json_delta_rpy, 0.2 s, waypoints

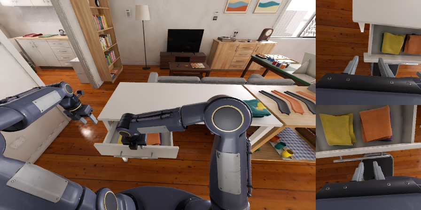R 326 124 886, 13 -3 -99, 0 -100 3, 26. L 417 409 961, 10 -9 -99, 0 -100 9, 56. Base. Camera 56 6 1426, 75 4 -66, 5 -100 0

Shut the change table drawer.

{"right": {"position": {"x": -25.5, "y": 6.2, "z": -24.6}, "rotation": {"roll": 0.9, "pitch": -0.1, "yaw": 0.1}}, "left": {"position": {"x": 0.2, "y": 0.3, "z": -0.2}}}
